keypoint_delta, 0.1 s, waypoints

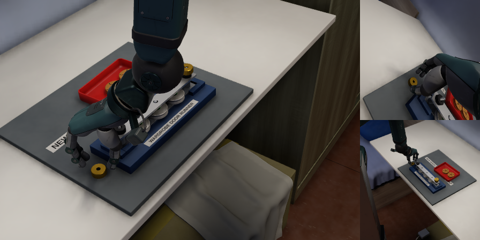R -166 594 590, -4 100 1, -97 -4 24, 36, tips 15 21 124, 24 72 125, 6 72 125. Base. Camera 639, -2 65 76, 100 3 0

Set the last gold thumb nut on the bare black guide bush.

R500513500495501500504501500t500504500i500496500m500496500 B501500500
